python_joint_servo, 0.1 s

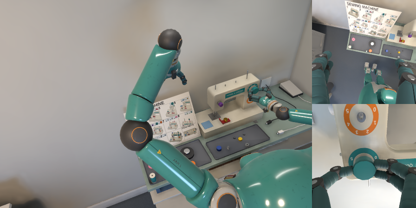R joints 33 66 -38 106 -34 -39 12, 624 -349 220, 100 1 -3, -1 100 0, 36, tips 0 -27 129, 12 25 130, -12 26 131. L joints 150 70 -91 83 -62 110 -36, 423 230 601, 27 6 -96, 14 -99 -2, 126, tips 0 75 145, 12 -74 147, -12 -74 147. Torso joints 473. Base. Camera -249 399 1136, 75 -12 -65, -30 -94 -17
right.servo_j([0.568, 1.152, -0.664, 1.844, -0.591, -0.674, 0.208])
right.gripper.move(0.036)
right.move_thumb(0.000, -0.027, 0.129)
right.move_index(0.012, 0.025, 0.130)
right.move_middle(-0.012, 0.026, 0.131)
left.servo_j([2.618, 1.216, -1.586, 1.442, -1.079, 1.922, -0.633])
left.gripper.move(0.126)
left.move_thumb(0.000, 0.075, 0.145)
left.move_index(0.012, -0.074, 0.147)
left.move_middle(-0.012, -0.074, 0.147)
torso.move(0.473)
base.move(0.000, 0.000, 0.000)

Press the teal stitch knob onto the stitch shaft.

right.servo_j([0.585, 1.141, -0.669, 1.822, -0.587, -0.664, 0.202])
right.gripper.move(0.021)
right.move_thumb(0.000, -0.020, 0.126)
right.move_index(0.012, 0.019, 0.128)
right.move_middle(-0.012, 0.020, 0.128)
